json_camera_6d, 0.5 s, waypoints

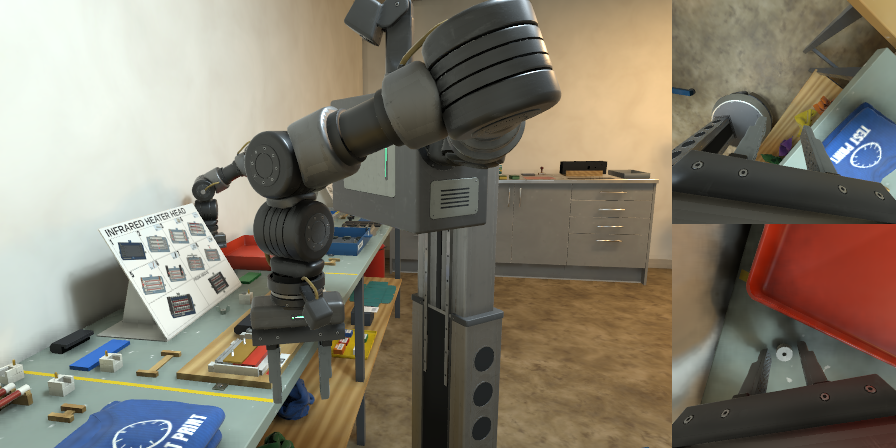R -438 155 1635, 2 98 18, 91 -10 41, 38. L -44 210 595, 3 98 19, -99 5 -11, 48. Base. Camera 461, -2 -98 -18
{"right": {"position": [-0.438, 0.155, 1.635], "rotation": [-0.421, -0.157, 0.893, 0.907, -0.099, 0.410], "gripper": 0.038}, "left": {"position": [-0.044, 0.210, 0.595], "rotation": [0.122, 0.183, -0.976, -0.992, 0.048, -0.115], "gripper": 0.048}, "base": [0.000, 0.000, 0.000]}

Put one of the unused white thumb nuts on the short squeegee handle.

{"right": {"position": [-0.438, 0.156, 1.635], "rotation": [-0.421, -0.158, 0.893, 0.907, -0.099, 0.410], "gripper": 0.012}, "left": {"position": [-0.045, 0.211, 0.594], "rotation": [0.113, 0.185, -0.976, -0.993, 0.042, -0.107], "gripper": 0.048}, "base": [0.000, 0.000, 0.000]}
